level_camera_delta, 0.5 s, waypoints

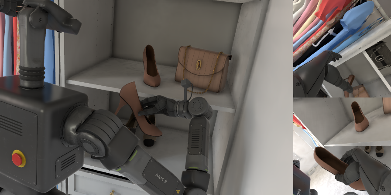R 16 366 855, -93 36 -11, -14 -4 99, 46, tips 15 15 124, 20 74 125, 3 77 125, -13 78 121, -28 75 109. L -363 31 911, 87 3 50, 50 -8 -86, 96, tips 15 12 123, 21 -106 124, 4 -106 125, -13 -107 122, -28 -104 102. Camera 754, 4 35 94, 99 -10 0

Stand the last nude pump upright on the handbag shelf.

R482404508495501493486t501546483i500473492m501487497r501495499l501497500 L500499499500500500500
